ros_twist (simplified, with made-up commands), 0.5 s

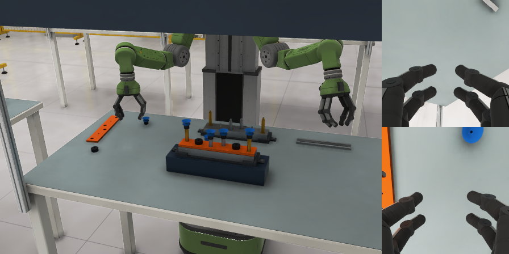R 411 -297 86, 10 4 -99, -30 95 1, 62, tips 18 -39 147, 18 39 147, -18 39 147, -18 -39 146. L 420 501 152, 37 21 -91, -50 87 0, 25, tips 18 21 147, 18 -20 147, -18 -21 147, -18 21 147. Base. Camera 1749 444 726, -85 -31 -42, -32 95 -3

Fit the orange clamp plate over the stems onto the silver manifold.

right_twist: {linear: {x: -0.025, y: -0.227, z: -0.036}, angular: {x: -0.03, y: 0.16, z: -0.32}}
right_gripper: {position: 0.062}
right_thumb: {thumb_x: 0.000, thumb_y: 0.000, thumb_z: 0.000}
right_index: {index_x: 0.000, index_y: 0.000, index_z: 0.000}
right_middle: {middle_x: 0.000, middle_y: 0.000, middle_z: 0.000}
right_ring: {ring_x: 0.000, ring_y: 0.000, ring_z: 0.000}
left_twist: {linear: {x: 0.000, y: -0.001, z: 0.000}, angular: {x: 0.00, y: 0.00, z: 0.00}}
left_gripper: {position: 0.025}
left_thumb: {thumb_x: 0.000, thumb_y: 0.000, thumb_z: 0.000}
left_index: {index_x: 0.000, index_y: 0.000, index_z: 0.000}
left_middle: {middle_x: 0.000, middle_y: 0.000, middle_z: 0.000}
left_ring: {ring_x: 0.000, ring_y: 0.000, ring_z: 0.000}
cmd_vel: {linear: {x: 0.000, y: 0.000}, angular: {z: 0.000}}
